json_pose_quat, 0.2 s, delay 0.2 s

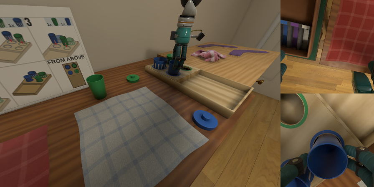R 370 -504 85, 1 1 -100, -64 76 0, 51, tips 0 -35 145, 12 33 146, -12 33 146. L 337 361 218, 0 0 -100, 0 -100 0, 126, tips 0 75 145, 12 -74 147, -12 -74 147. Base. Head -45 38. Camera 168 -61 259, 56 -56 -62, -71 -71 0
{"right": {"position": [0.370, -0.504, 0.085], "rotation": [0.007, -0.343, 0.939, 0.001], "gripper": 0.051, "thumb": [0.000, -0.035, 0.145], "index": [0.012, 0.033, 0.146], "middle": [-0.012, 0.033, 0.146]}, "left": {"position": [0.337, 0.361, 0.218], "rotation": [0.001, 1.000, 0.000, 0.001], "gripper": 0.126, "thumb": [0.000, 0.075, 0.145], "index": [0.012, -0.074, 0.147], "middle": [-0.012, -0.074, 0.147]}, "base": [0.000, 0.000, 0.000], "head": [-0.786, 0.665]}

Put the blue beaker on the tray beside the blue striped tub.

{"right": {"position": [0.369, -0.503, 0.083], "gripper": 0.061, "thumb": [0.000, -0.039, 0.145], "index": [0.012, 0.039, 0.147], "middle": [-0.012, 0.040, 0.146]}}
